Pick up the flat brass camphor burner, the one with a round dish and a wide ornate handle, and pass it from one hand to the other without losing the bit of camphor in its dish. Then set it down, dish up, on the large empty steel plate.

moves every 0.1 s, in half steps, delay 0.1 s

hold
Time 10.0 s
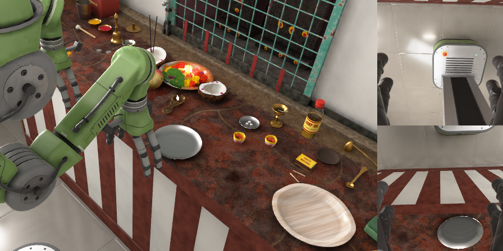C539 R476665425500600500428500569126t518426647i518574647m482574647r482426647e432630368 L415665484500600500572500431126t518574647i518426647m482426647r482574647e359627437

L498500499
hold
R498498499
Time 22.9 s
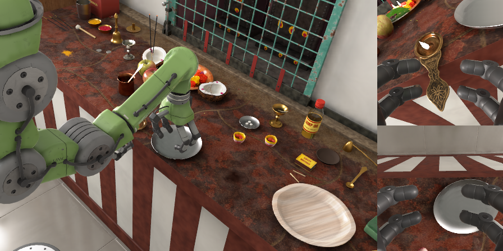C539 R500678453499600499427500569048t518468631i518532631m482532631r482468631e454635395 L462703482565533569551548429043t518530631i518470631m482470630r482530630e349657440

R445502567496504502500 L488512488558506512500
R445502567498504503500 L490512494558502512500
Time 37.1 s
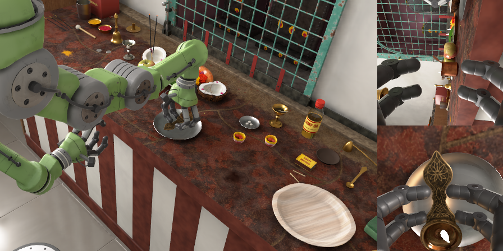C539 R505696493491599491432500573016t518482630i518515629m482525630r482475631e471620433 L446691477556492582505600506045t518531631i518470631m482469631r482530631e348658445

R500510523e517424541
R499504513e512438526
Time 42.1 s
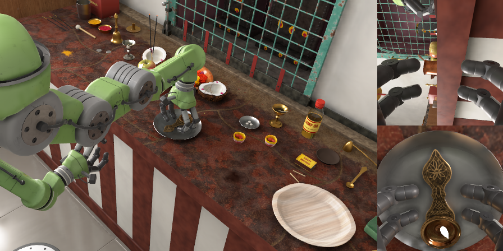C539 R505703500492599493432500573046t518468632i518531630m482535635r482464635e473625439 L446709476556492582505600506045t518531631i518470631m482469631r482530631e347677445

hold
Rr500496502
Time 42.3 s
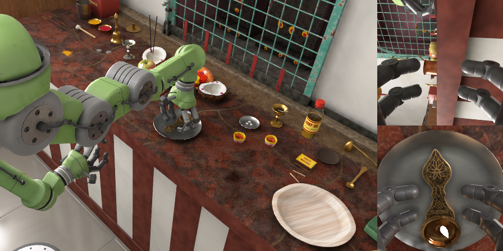C539 R505703500492599493432499573046t518469631i518531630m482536636r482463635e473625439 L446709476556492582505600506045t518531631i518470631m482469631r482530631e347677445

hold
Rr500497501
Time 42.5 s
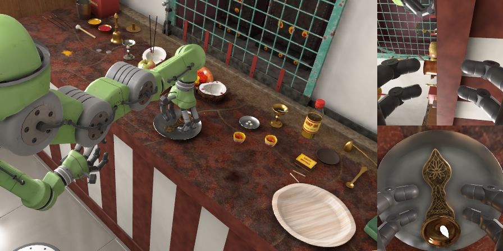C539 R505703500492599493432499573046t518469631i518531630m482536636r482463636e473625439 L446709476556492582505600506045t518531631i518470631m482469631r482530631e347677445

Rr500498501
R497502493
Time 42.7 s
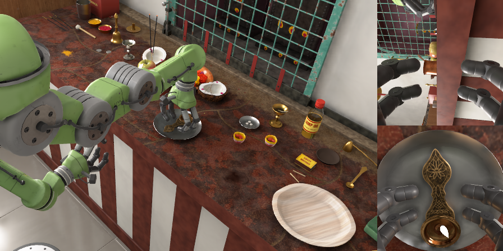C539 R505703500492599493432499573046t518469631i518531630m482536636r482463636e473625439 L446709476556492582505600506045t518531631i518470631m482469631r482530631e347677445

R495492492e496506495
R494474491497500501500m500506501r500501499e492514490
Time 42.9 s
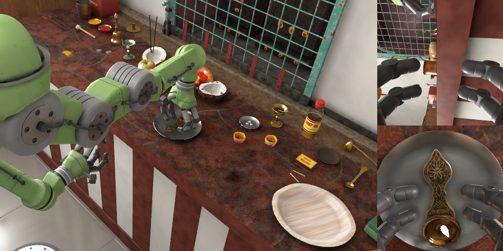C539 R505702500491599493432499573046t518469631i518531630m482538638r482462636e473625439 L446709477556492582505600506045t518531631i518470631m482469631r482530631e347677445

R492452490m500502500r500505497e492512490
R487436487501500498500m500495496r500506494e486502485 Le503498499
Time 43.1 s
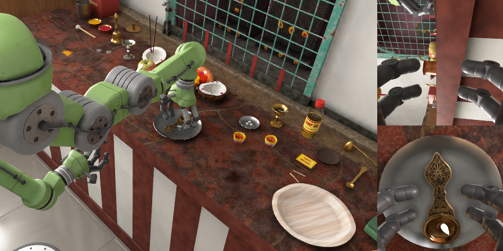C539 R504699499491599492432500573046t518469631i518531630m482542638r482462636e472627437 L447709477556492582504600506045t518531631i518470631m482469631r482530631e347677445

R481430481502500497500m500491494r500506495
R475432476503500495500m500491493r500503497
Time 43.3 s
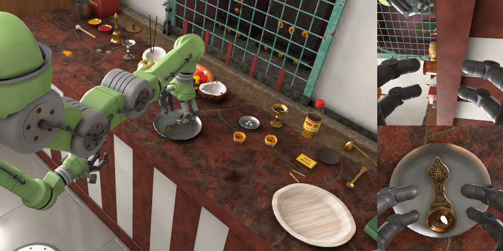C539 R503692498492599494432500573046t518469631i518531630m482539637r482467632e470628435 L446709477556492582505600506045t518531631i518470631m482469631r482530631e347677445

R471436471503500495500m500494495e471494466 Le500502500
R465442465504500493500e467494459 Le499502502
